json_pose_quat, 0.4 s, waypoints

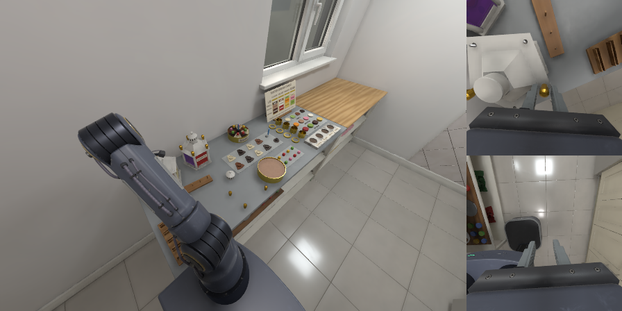R 300 -308 314, 0 0 -100, 0 -100 0, 35. L 47 679 156, 0 1 -100, -57 -82 0, 27. Base. Head 47 46. Camera 25 60 795, 47 51 -72, 74 -68 0
{"right": {"position": [0.300, -0.308, 0.314], "rotation": [0.001, 1.000, 0.000, 0.000], "gripper": 0.035}, "left": {"position": [0.047, 0.679, 0.156], "rotation": [0.003, -0.954, 0.299, 0.001], "gripper": 0.027}, "base": [0.000, 0.000, 0.000], "head": [0.826, 0.803]}

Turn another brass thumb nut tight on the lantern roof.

{"right": {"position": [0.300, -0.309, 0.314], "rotation": [0.000, 1.000, 0.000, -0.001]}, "left": {"position": [0.048, 0.679, 0.157], "rotation": [0.002, -0.982, -0.188, 0.002]}, "head": [0.824, 0.803]}
